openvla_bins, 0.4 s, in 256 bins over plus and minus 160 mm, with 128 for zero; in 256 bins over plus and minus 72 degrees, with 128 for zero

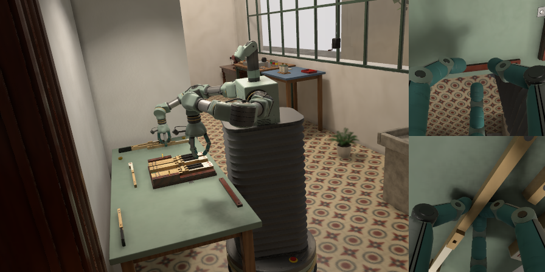R -267 56 2342, 12 94 32, -22 -29 93, 6, tips 0 -15 146, 5 7 143, -6 7 143. L -25 78 1529, 12 94 31, -58 -19 79, 31, tips 0 24 147, 20 -12 147, -21 -12 147. Base. Camera 771, -12 -94 -31

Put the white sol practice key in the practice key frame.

125 105 121 128 128 128 13 128 124 132 133 132 135 123 131 135 128 128 128 128 128 128 56 128 128 128 128 128 128 128 128 128 128 128 128
